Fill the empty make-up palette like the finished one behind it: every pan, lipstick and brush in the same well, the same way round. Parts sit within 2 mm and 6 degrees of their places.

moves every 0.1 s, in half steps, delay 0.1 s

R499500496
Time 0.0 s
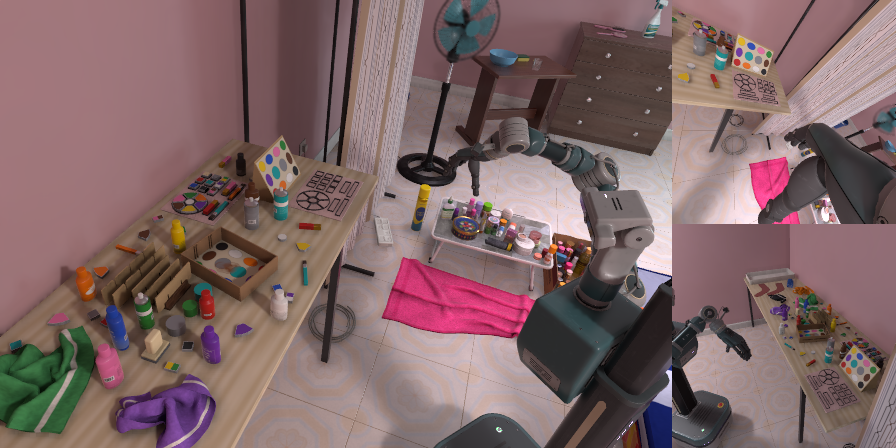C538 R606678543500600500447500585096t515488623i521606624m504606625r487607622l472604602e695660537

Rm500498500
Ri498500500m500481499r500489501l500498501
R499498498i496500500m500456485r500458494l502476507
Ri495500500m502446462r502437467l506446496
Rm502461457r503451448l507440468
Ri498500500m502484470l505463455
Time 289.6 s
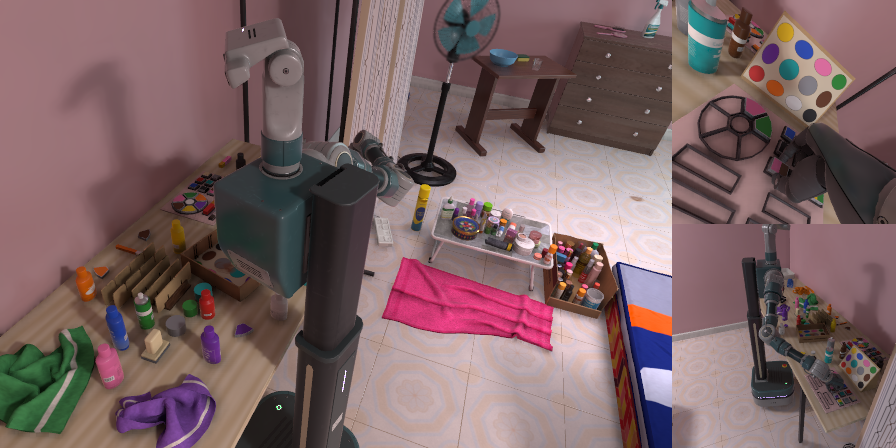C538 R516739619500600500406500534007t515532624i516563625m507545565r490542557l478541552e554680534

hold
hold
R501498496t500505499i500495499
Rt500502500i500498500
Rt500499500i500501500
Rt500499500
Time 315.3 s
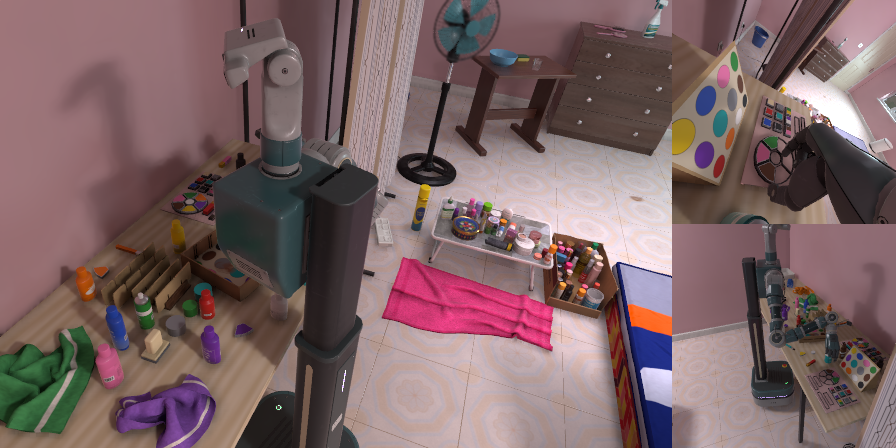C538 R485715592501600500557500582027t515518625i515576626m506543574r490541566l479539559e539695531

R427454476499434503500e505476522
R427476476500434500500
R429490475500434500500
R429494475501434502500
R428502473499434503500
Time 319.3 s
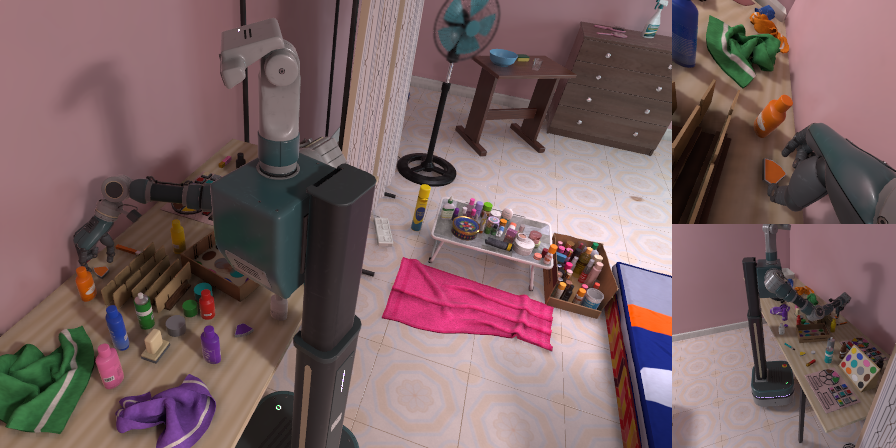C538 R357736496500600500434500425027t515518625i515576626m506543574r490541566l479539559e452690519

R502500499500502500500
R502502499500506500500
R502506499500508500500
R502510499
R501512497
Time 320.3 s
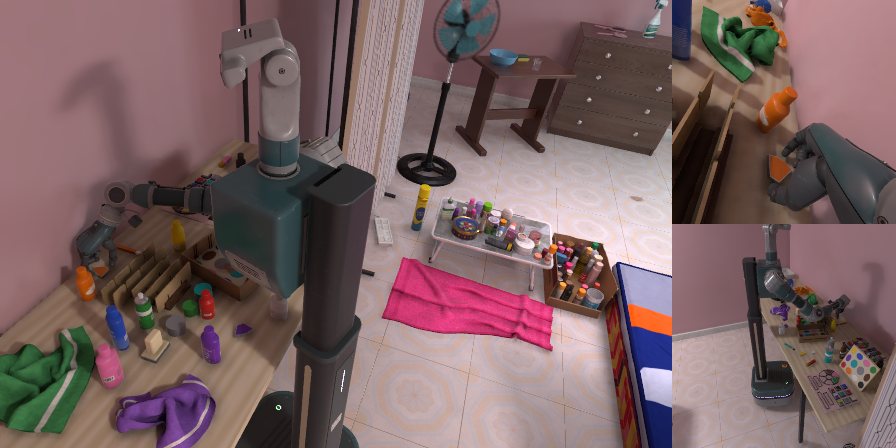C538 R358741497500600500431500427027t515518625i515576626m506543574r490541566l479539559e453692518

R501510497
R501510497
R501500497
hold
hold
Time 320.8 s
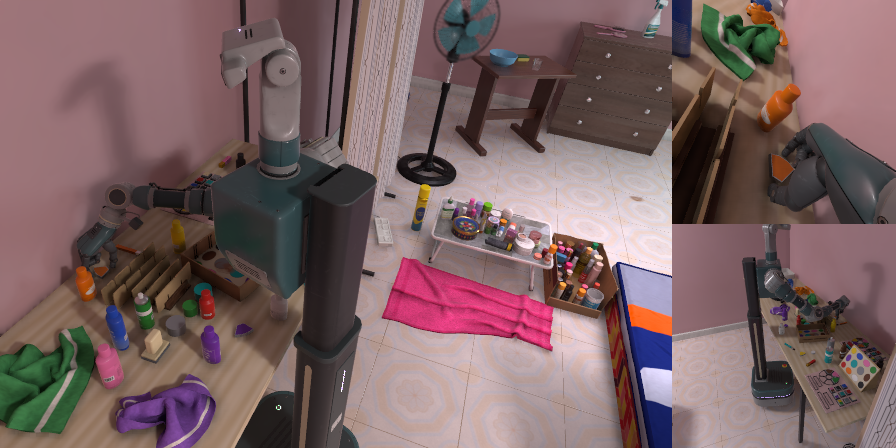C538 R358742497500600500431500427028t515517625i515576626m506543574r490541566l479539559e453692518

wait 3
R499498498t500502500i500498500
Rt500506500i500494500
hold
R501498497t500505500i500494500
Rt500505500i500493500
Ri500493500
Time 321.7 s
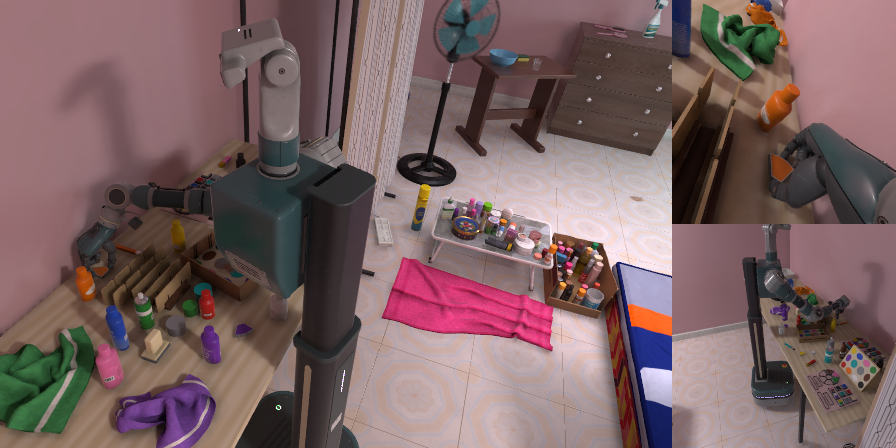C538 R357742497500600500431500427019t515523625i515571626m506543574r490541566l479539559e453692518

Rt500503499i501496499
Rt500507498i501492498m500500498r500500498l500500498
Rt500508498m500500497r500500497
Rt501510498i501492498m500500497l501500497
Rm500500497r500500497
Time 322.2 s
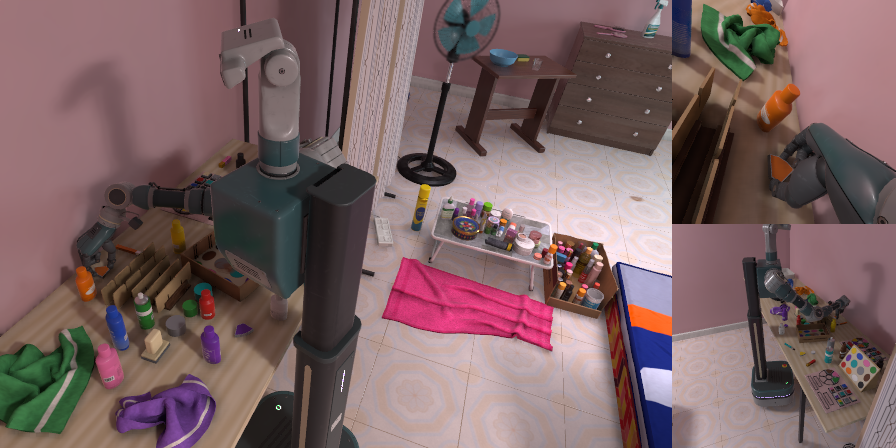C538 R357742497500600500431500427017t515524624i515568626m506543572r490541564l478539558e453692518

Rt501508499i501491498m500500497r500500497l501501498
R501496497m500500497l500500498
R501482497502502499500m500500497r500500497l500500498
R505468503502504499500
R518458517500514500500i501492498m500501498r499501498l500501498
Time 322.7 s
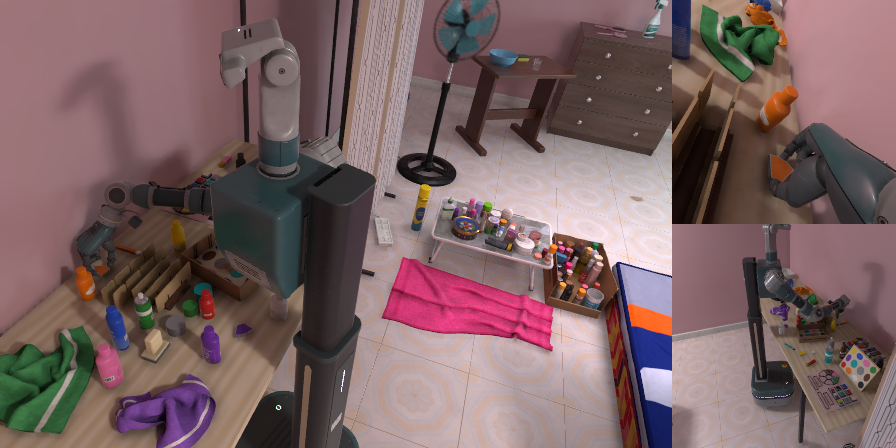C538 R358740497500600500431500428017t515524625i515568626m506543567r491540559l479540554e453692518

R536456539500526500500
R555456558500540500500
R566454571500550500500m500500499r500501499
R574454577500554500500
R574452577500554500500
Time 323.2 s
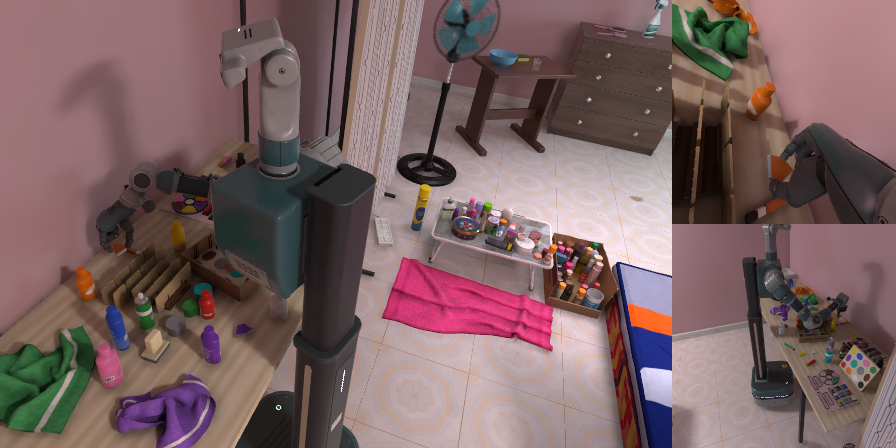C538 R369728510500600500412500453017t515524625i515568626m506544565r490542558l478541553e467696528

R573454575499554498500
R573454575499556498500
R576458576499556498500
R578466577500556500500
R583476578500558500500
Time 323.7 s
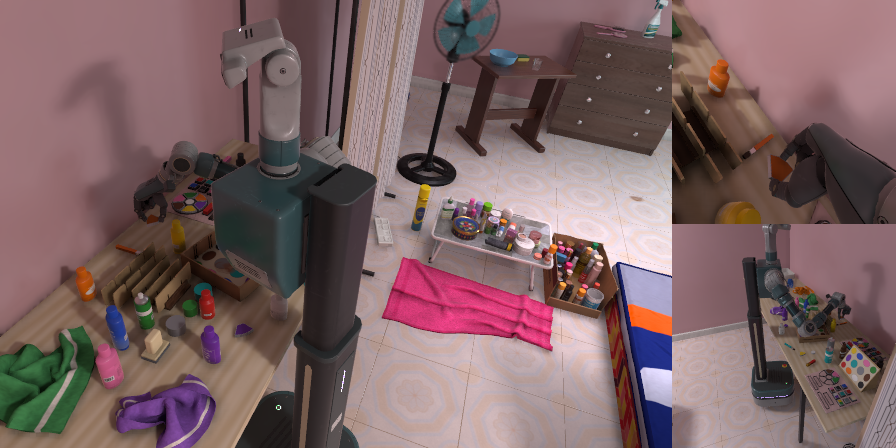C538 R389717530500600500400500499017t515524625i515568625m506544565r490542557l479541552e488697537

R585484577499560498500
R587490577499560498500
R588492576501560497500
R590492573501560497500
R591490571501560497500
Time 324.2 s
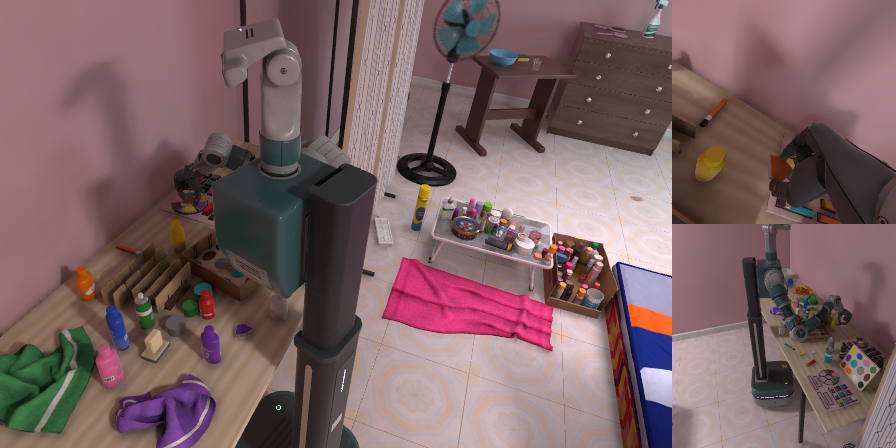C538 R411713550500600500413500550017t515524625i515568625m506544565r490542557l479541552e507697539

R592490568499560498500
R596490567499558498500
R598492566499558498500
R597492565501560497500e549498488
R599492562501560497500
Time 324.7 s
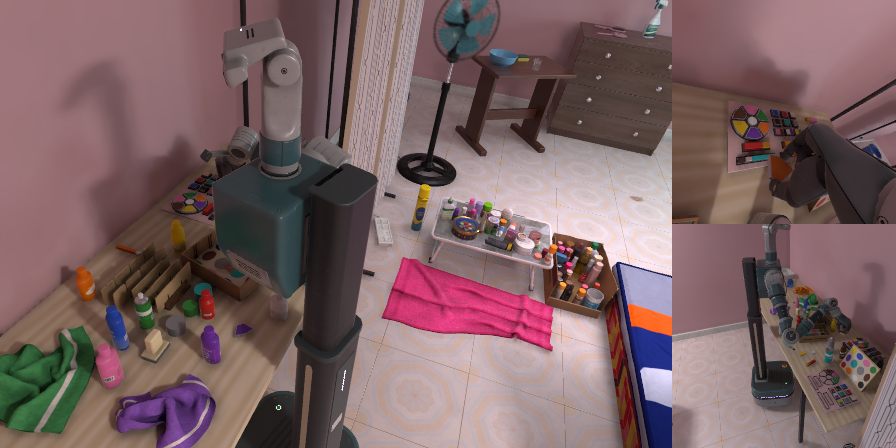C538 R435711568499600500450500586017t515524625i515568625m506544565r490542557l479541552e523695539

R600492560499558498500
R602496559499558498500
R603500556499558498500
R604504554499558498500
R604510554499558498500
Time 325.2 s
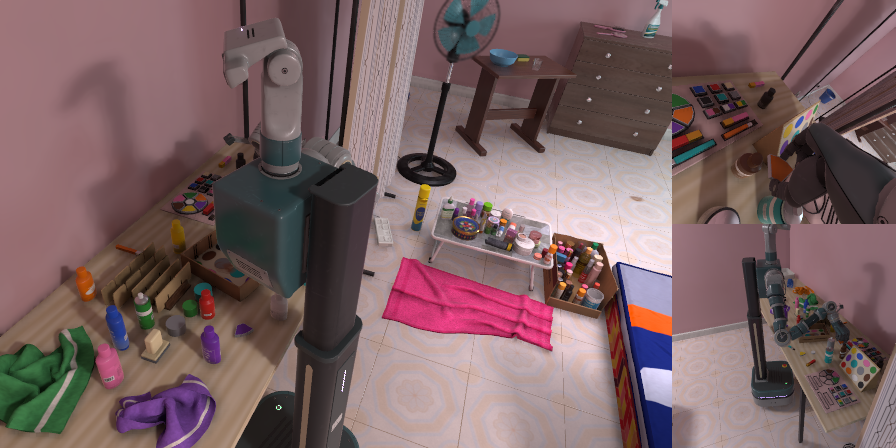C538 R461709584499600500499500600017t515524625i515568625m506544565r490542557l479541552e533695535

R601526551499556498500
R598544548499552498500
R597556544499550498500e523510473
R594560542499550498500e518510477
R591560539499548498500e508510480
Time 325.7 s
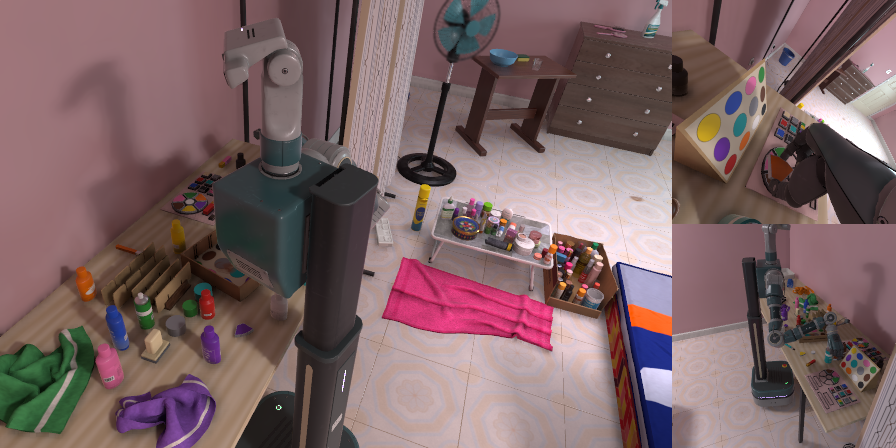C538 R486718596499600500544500590017t515524625i515568625m506544565r490542557l479541552e540697529

R586556537499546498500e503510482
R576548532501540497500
R564542527501534497500
R549538520502526499500
R534534514500518500500
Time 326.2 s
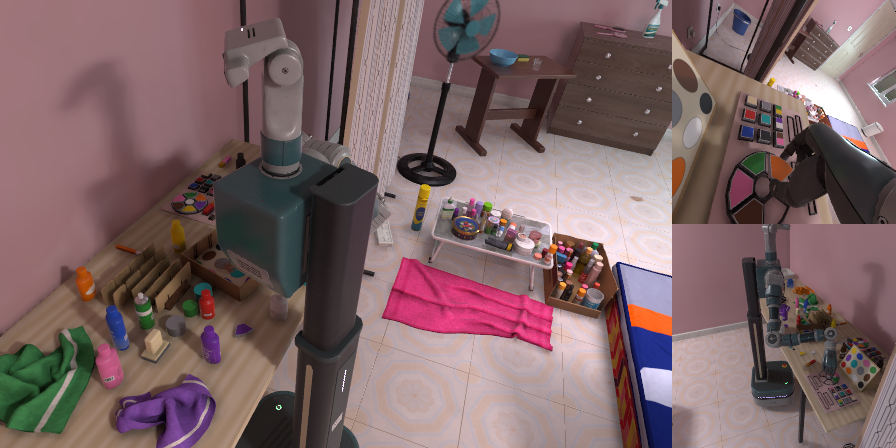C538 R505731606500600500573500568017t515524625i515568625m506544565r490542557l479541552e540699525

R518526504500510500500
R506518500
R501510497
R501506497
hold
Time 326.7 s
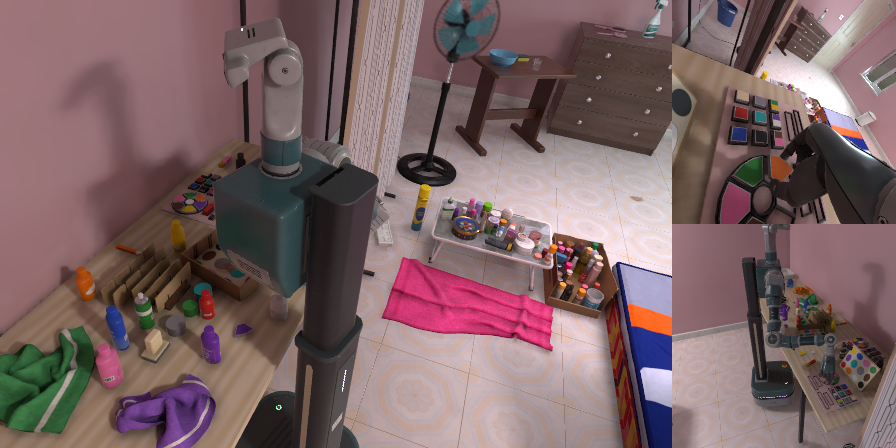C538 R509736607500600500577500564017t515524625i515568625m506544565r490542557l479541552e539700524

hold
hold
R499500498
R499502498500498500500
R499504498
R501504497
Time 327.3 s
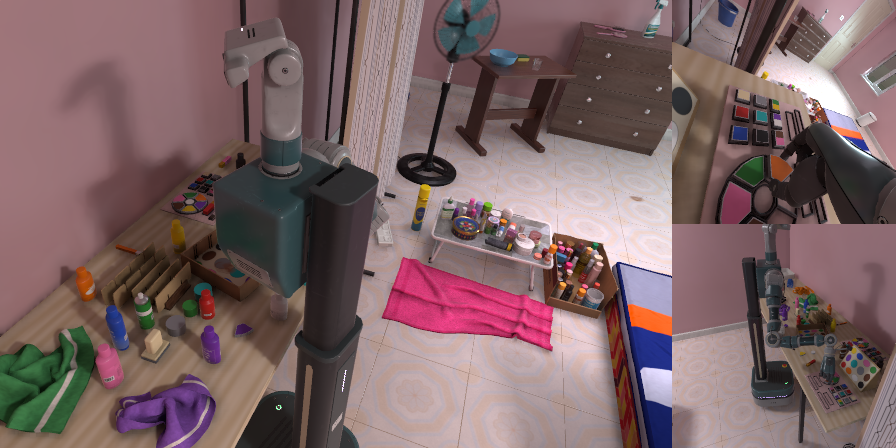C538 R509737607500600500577500564017t515524625i515568625m506544565r490542557l479541552e539700524

R501504497
R501504497
R501504497
R499504498
hold
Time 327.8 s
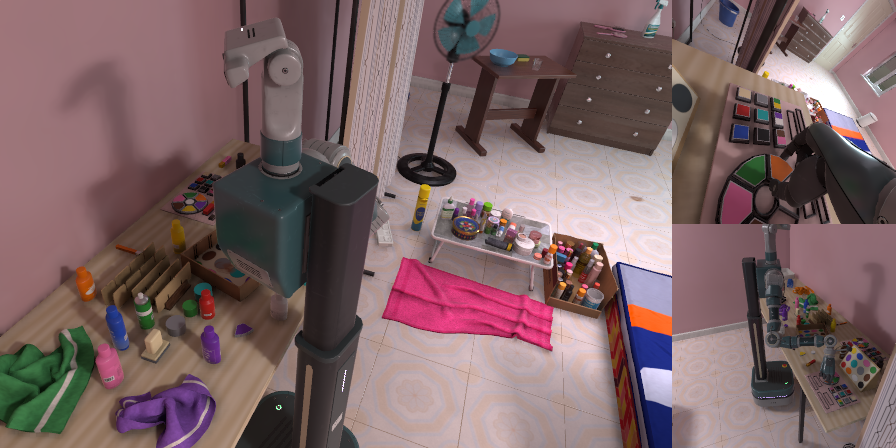C538 R509738607500600500576500564017t515524625i515568625m506544565r490542557l479541552e539701523

R499498498
R501498497t502509498r500501500
hold
hold
hold
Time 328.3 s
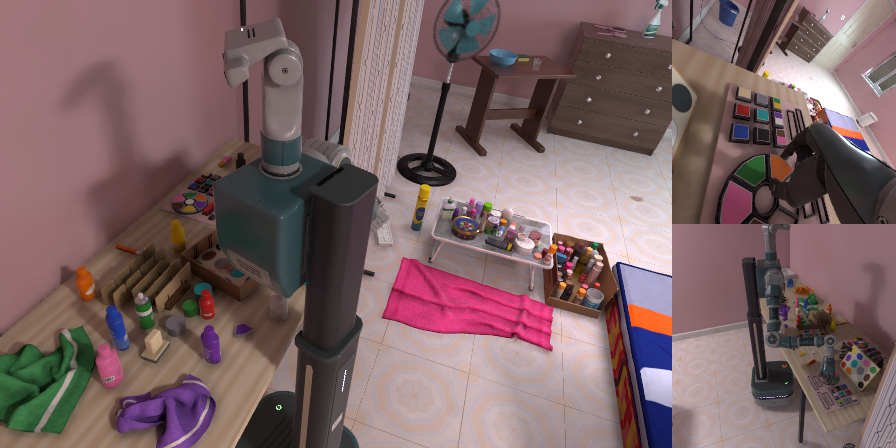C538 R509738607500600500576500564017t516524625i515568626m506544565r490543557l479541552e539701523

hold
Rt500506499i500495499
Rt500501500i500499500
Rt500499500i500501500
Rt500498500
Rt500498500i500502500
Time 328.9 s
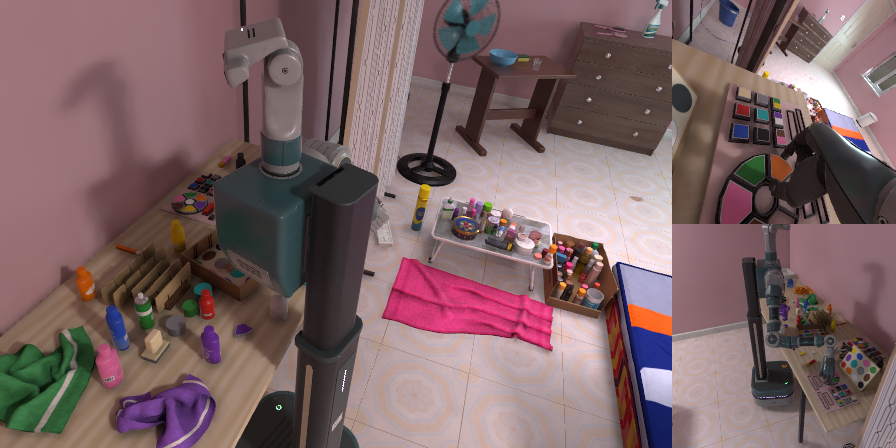C538 R509738607500600500576500564019t516523625i515569626m506544565r490543557l479541552e539701523

Rt500497500i500502500
Rt500497500i500503500
Ri500503500m500500501r500500501l500500501
Rt499500500m500499505r500498503
Rm500500506r500499503l501498503
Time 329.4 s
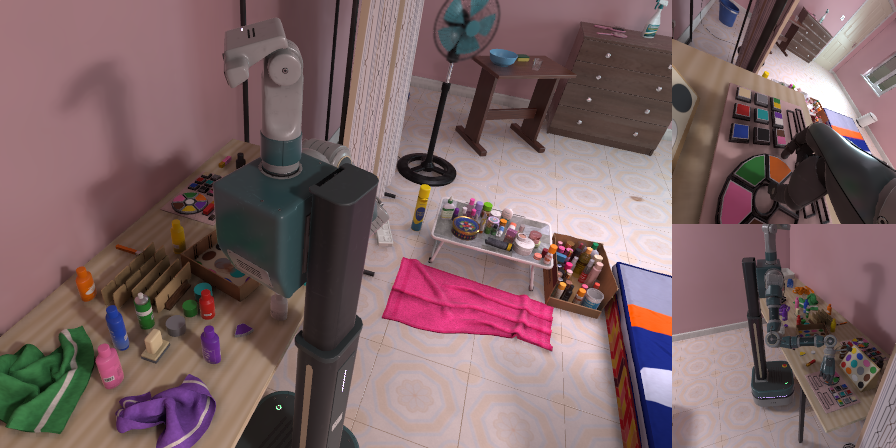C538 R509738607500600500576500564024t516519625i515573626m506544565r490543558l478541553e539701523

Rm500500506l501497503
Rm500500504r500500502l501498503
R499496498i500499500m500500502r500500502l500500502
Rm500500502r500500502l500500502
R499496498r500500502
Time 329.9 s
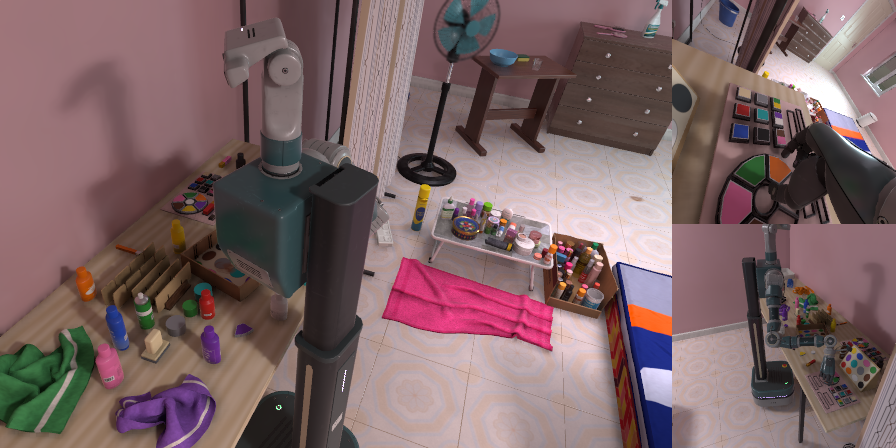C538 R509738607500600500576500564024t515520625i515574626m506544573r490541562l479538557e539701523

R501496497r500500502l500500502
R501494497r500500502
R501492497l500501501
R499492498r500499501
R499488498r500499501
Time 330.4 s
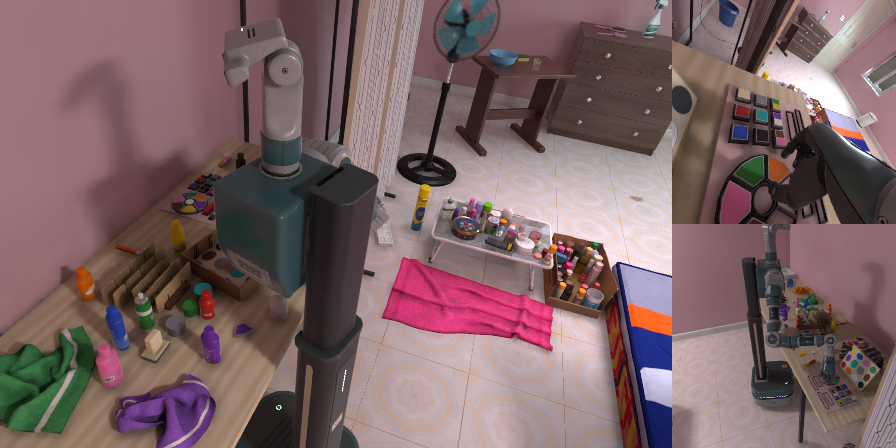C538 R509737607500600500576500564024t515520625i515573626m506543574r490541565l479538559e539700524

R499486498
hold
hold
hold
R501486497t500505500i500494500
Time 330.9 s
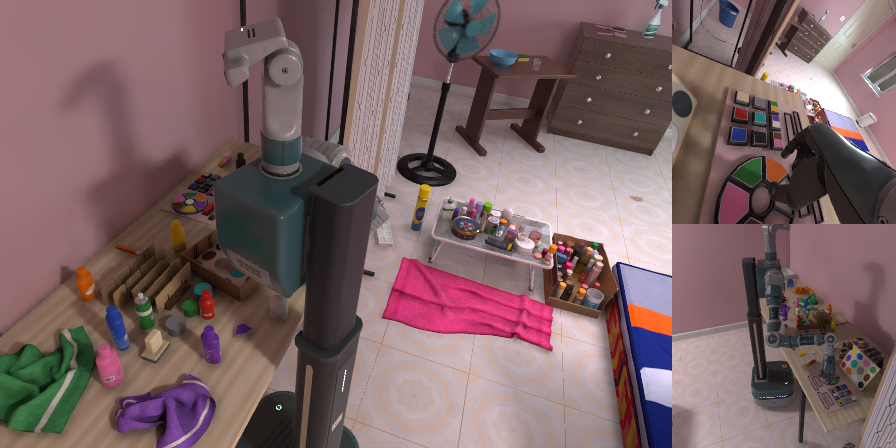C538 R509735607500600500576500564024t515520625i515573626m506543574r490540566l479539559e539700524

R501468497t500506500i500493500
R501448497t500506500i500493500
R499436498t500505500i500493500
R499424498t500505500i501493500
R499420498t500505500i501493500e507476527
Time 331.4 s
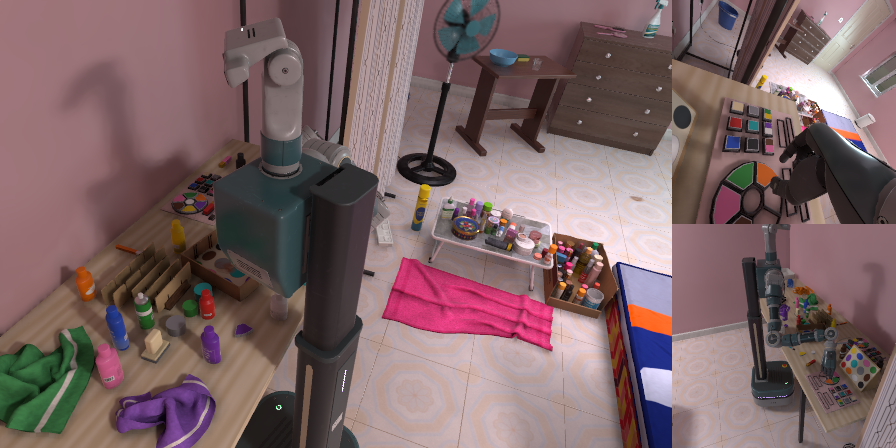C538 R509725607500600500576500564011t515528625i515564626m507544574r490540566l479539559e540698526

R501424497t500505500i501493500
R501434497t500505500i501493500
R499448498t500505500i501493500
R499460498t500506500i501494499
R501476497t500506500i500496499
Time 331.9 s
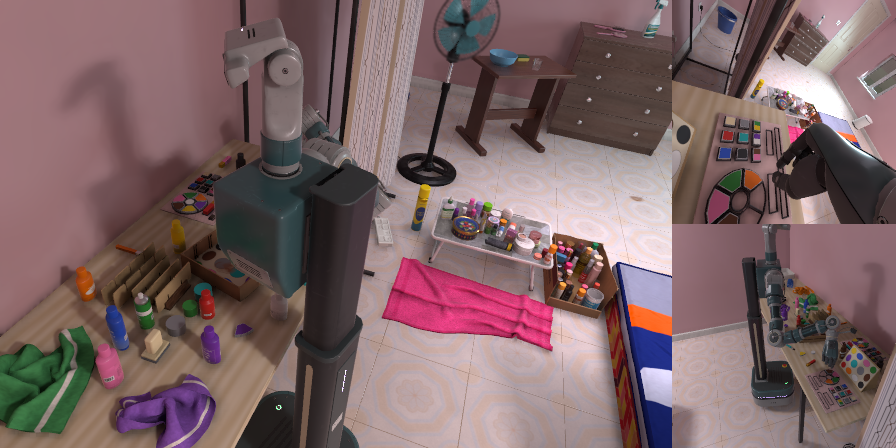C538 R509708607500600500576500564000t515535625i517553626m506544574r490540566l479539559e540693532

Rt500506500
Rt500503499i500499500
R499500498t500505498i501495498m500500499r500500499l500500499
Rt500505498m500500497r500500497l501500498
Rl501500497
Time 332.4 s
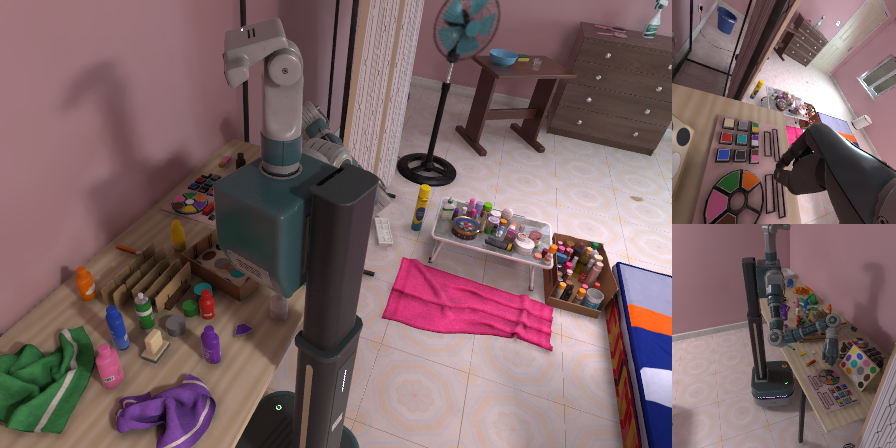C538 R509707607500600500576500564000t515539625i517551625m506544573r490540565l478539559e540692533

Rm500500497r500500497 B498501506
Rm500500497r500501498l500501498 B494504517
B489507530
R500496494502500499500r500501499 B484510542
B480513553
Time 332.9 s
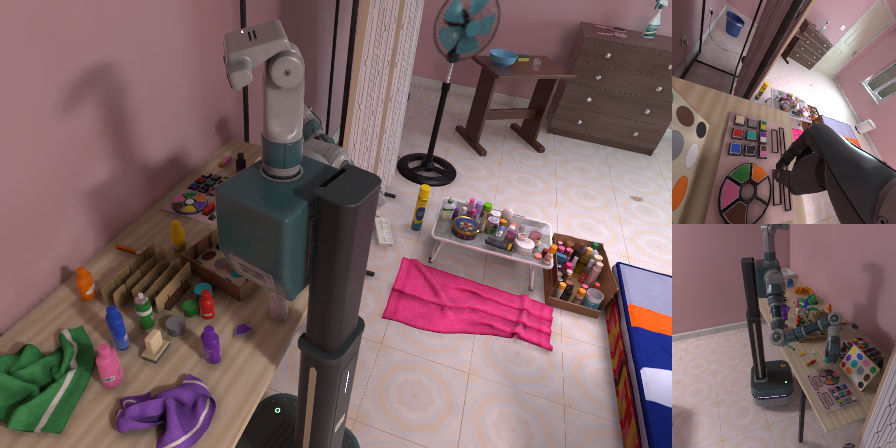C538 R501707605500600500573500569000t515540624i517551625m507544569r490541561l479540555e537692533

B476515563
Rt501504499i501496499 B473516570
B471517576
B469518580
B468518583
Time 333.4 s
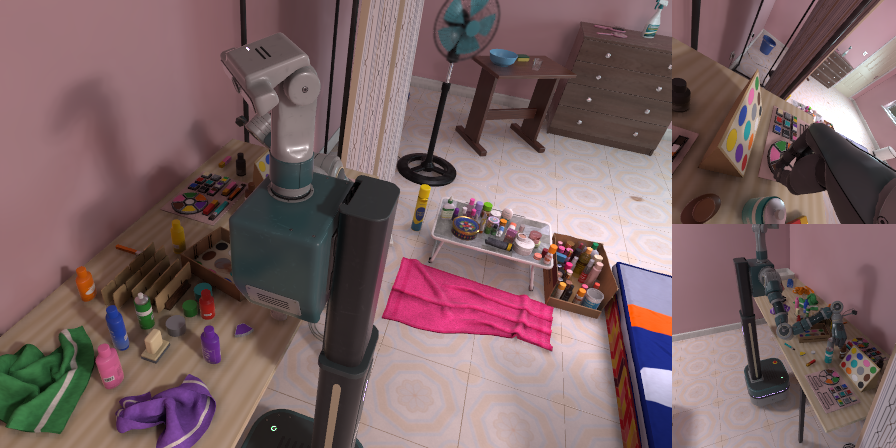C538 R469707588500600500555500584000t515540625i517551626m507544569r490541561l479540555e522692527

Rt500504498 B468518583
B469517582
Rt500503498 B471517578
B473516572
B476515564
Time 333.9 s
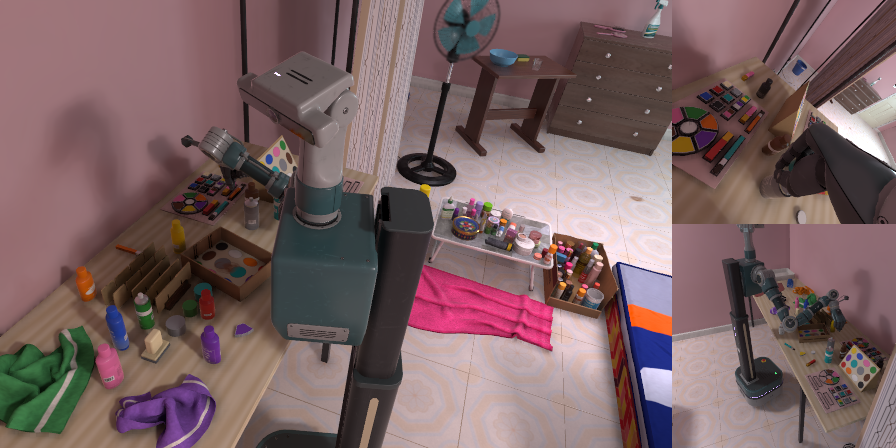C538 R436707559500600500528500596000t515539624i517551625m507544569r490541561l479540555e504692516

B479513556
R502500499 B483510546
B487508534
B492505521
B497502509
